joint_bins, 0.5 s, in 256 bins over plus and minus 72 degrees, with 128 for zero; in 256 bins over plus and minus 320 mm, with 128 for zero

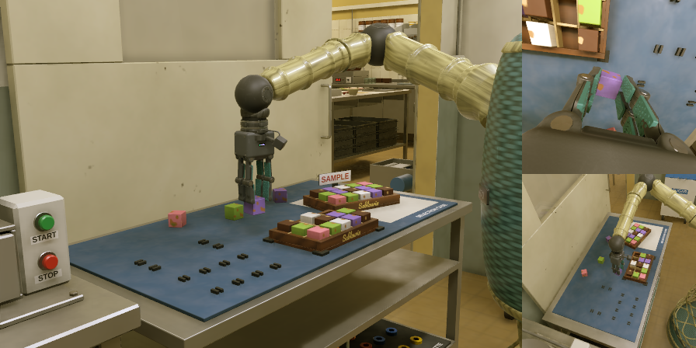R joints 123 55 55 118 -77 -75 -80, 651 -265 123, 1 0 -100, 70 72 1, 36. Torso joints 578. Camera 444 1023 427, 14 -97 -19, -99 -14 -2

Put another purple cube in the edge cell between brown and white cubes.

134 146 125 148 121 122 117 80 128
